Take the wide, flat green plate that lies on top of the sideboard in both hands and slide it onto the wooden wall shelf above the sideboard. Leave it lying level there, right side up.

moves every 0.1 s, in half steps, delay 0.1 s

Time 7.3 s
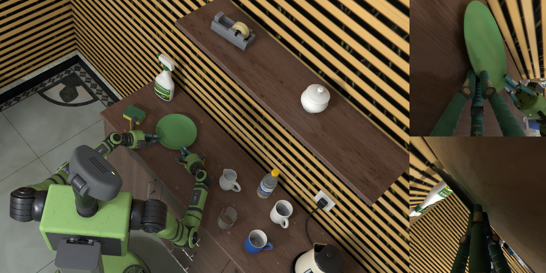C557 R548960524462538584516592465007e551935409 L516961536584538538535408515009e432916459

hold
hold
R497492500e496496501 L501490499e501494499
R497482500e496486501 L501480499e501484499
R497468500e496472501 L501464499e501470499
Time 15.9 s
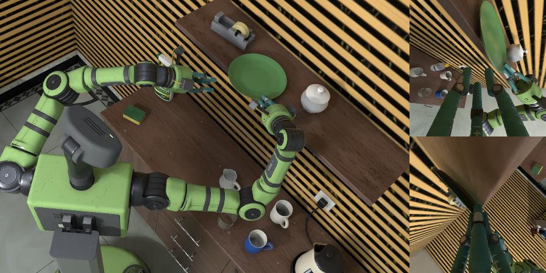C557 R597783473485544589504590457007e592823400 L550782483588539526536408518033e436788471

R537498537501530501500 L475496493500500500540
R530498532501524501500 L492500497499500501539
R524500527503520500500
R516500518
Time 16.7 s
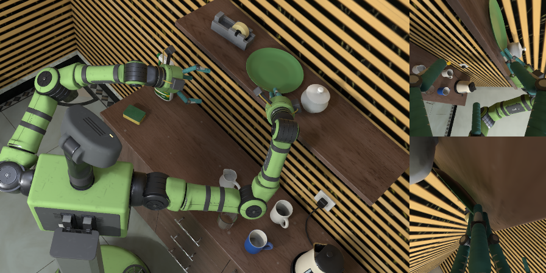C557 R606783481505543590494590457007e592821401 L544781482588540526536408518102e431788472

hold
R500498500500500500515
hold
hold
hold
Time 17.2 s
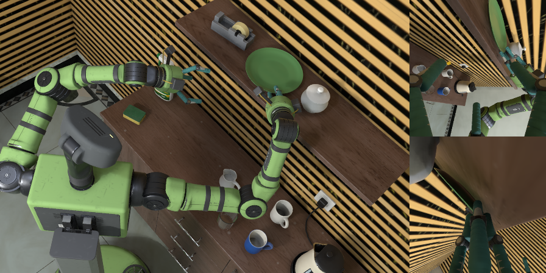C557 R606782481505543590494590457022e592821401 L544781482588540526536408518102e431788472

R499498487
R498494469
R497480443502502496515
R495464421503502492500
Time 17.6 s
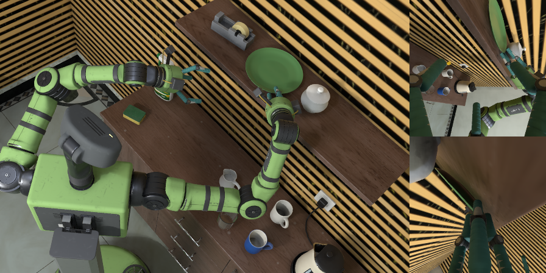C557 R605782478505543590494590457022e592821401 L544781482588540526536408518102e431788472

R492448412506502489540
R492440418506502486540
R493448439505502487540
R496466466503502492531
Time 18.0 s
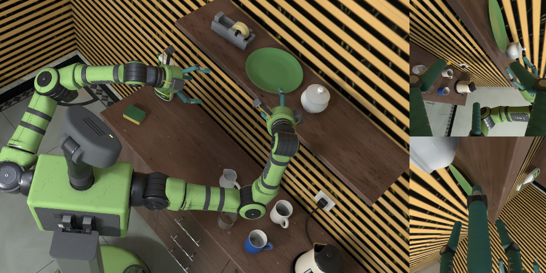C557 R604774465509540591499592460081e592821400 L544781482588540526536408518102e431788472

R498484486
hold
hold
hold
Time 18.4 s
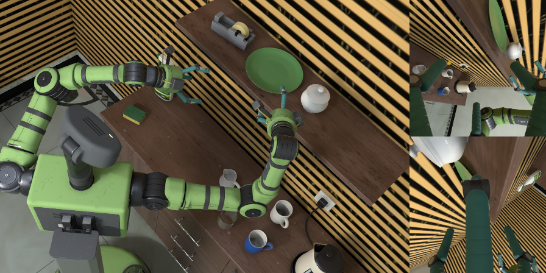C557 R604771462511539592501592461102e592818400 L544781482588540526536408518102e431788472

hold
hold
hold
hold
L501500501
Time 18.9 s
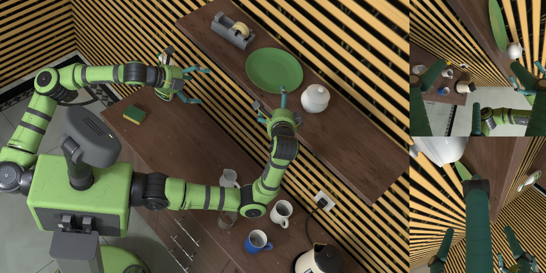C557 R604771462511538592501592461102e592818400 L544781482588540526536408518102e431788472

hold
hold
hold
hold
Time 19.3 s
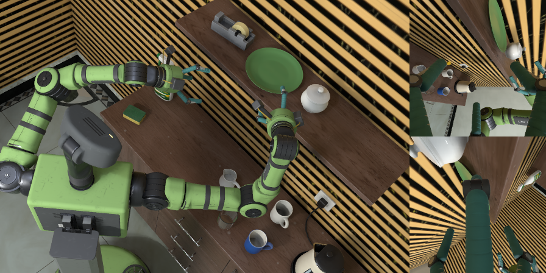C557 R604771462511539592501592461102e592818400 L544781482588540526536408518102e431788472

hold
hold
hold
hold
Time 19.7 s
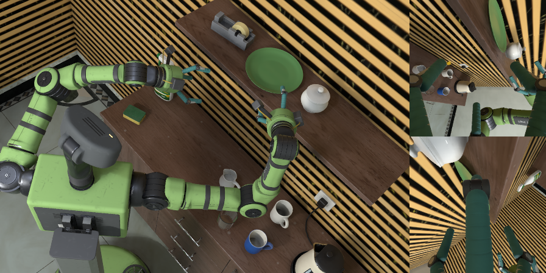C557 R604771462511539592501592461102e592818400 L544781482588540526536408518102e431788472

done
